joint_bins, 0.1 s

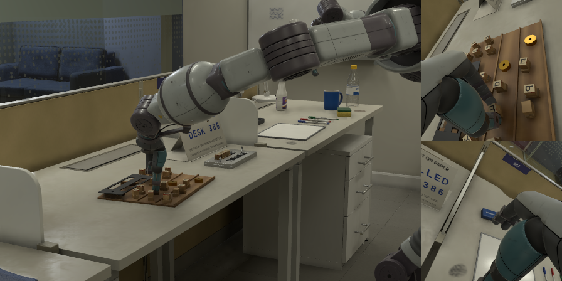R joints 77 55 -34 129 52 -97 51, 647 -248 288, 0 0 -100, 100 0 0, 119, tips 21 -14 152, 30 130 154, 6 130 155. L joints 99 83 -95 85 126 -43 -66, 632 608 36, 1 1 -100, -69 72 0, 2, tips 21 -42 153, 24 -75 155, 9 -54 84. Torso joints 420. Base. Camera -602 2032 555, 58 -79 -20, -81 -59 0

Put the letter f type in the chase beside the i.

128 128 128 128 128 128 128 255 128 128 128 128 128 128 128 128 128 129 129 129 129 127 127 130 0 128 128 128 128 128 128 128 128 128 128 128 128 128
